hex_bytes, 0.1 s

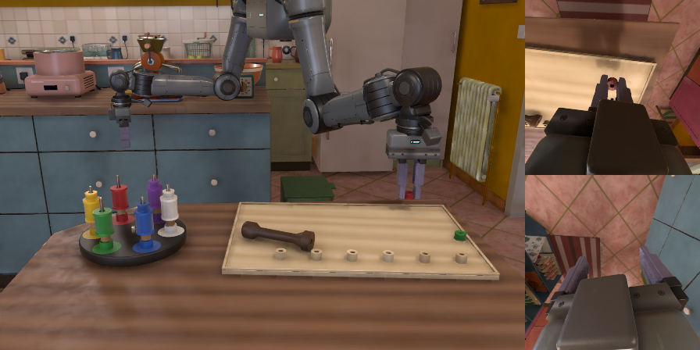R -484 409 1627, 0 100 0, -28 0 96, 94. L 292 334 897, 1 100 -2, 99 -2 -12, 19. Base. Camera 1247, 0 31 95, 100 1 0

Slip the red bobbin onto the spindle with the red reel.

8008008008008008000007B071A7B57DE7D1897D87800800800
